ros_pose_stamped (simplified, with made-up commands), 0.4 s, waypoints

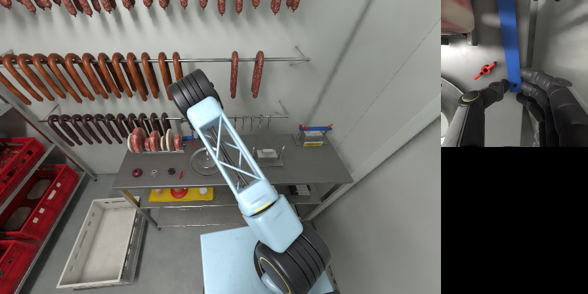R 848 214 25, 5 4 -100, 99 -16 4, 20, tips 0 -21 175, 30 18 177, 0 23 178, -30 15 176. Camera 17 191 856, 64 -11 -76, -16 -99 0
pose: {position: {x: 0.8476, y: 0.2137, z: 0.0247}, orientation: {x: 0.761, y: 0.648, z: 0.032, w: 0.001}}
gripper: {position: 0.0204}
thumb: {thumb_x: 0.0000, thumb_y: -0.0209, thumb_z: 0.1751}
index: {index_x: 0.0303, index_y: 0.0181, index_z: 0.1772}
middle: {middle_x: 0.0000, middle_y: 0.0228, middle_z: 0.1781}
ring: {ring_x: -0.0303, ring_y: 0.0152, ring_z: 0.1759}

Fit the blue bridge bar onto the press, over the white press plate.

pose: {position: {x: 0.8273, y: 0.1681, z: 0.0243}, orientation: {x: 0.796, y: 0.605, z: 0.031, w: 0.000}}
gripper: {position: 0.0060}
thumb: {thumb_x: 0.0000, thumb_y: -0.0129, thumb_z: 0.1721}
index: {index_x: 0.0303, index_y: 0.0144, index_z: 0.1761}
middle: {middle_x: 0.0000, middle_y: 0.0128, middle_z: 0.1751}
ring: {ring_x: -0.0303, ring_y: 0.0157, ring_z: 0.1758}
